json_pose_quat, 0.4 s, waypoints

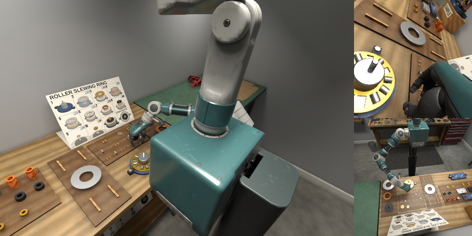R 501 -165 62, -1 3 -100, 29 96 3, 10, tips 15 30 124, 15 65 125, 7 44 69, -10 41 61, -21 41 56. Base. Camera -78 294 757, 49 -66 -57, -75 -65 11
{"arm": {"position": [0.501, -0.165, 0.062], "rotation": [0.006, -0.144, -0.989, -0.015], "gripper": 0.010, "thumb": [0.015, 0.030, 0.124], "index": [0.015, 0.065, 0.125], "middle": [0.007, 0.044, 0.069], "ring": [-0.010, 0.041, 0.061], "little": [-0.021, 0.041, 0.056]}, "base": [0.000, 0.000, 0.000]}

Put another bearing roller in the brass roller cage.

{"arm": {"position": [0.596, -0.195, 0.052], "rotation": [-0.207, -0.014, -0.978, -0.008], "thumb": [0.015, 0.030, 0.125], "index": [0.015, 0.064, 0.126], "middle": [0.006, 0.044, 0.073], "ring": [-0.010, 0.041, 0.065], "little": [-0.021, 0.040, 0.060]}}
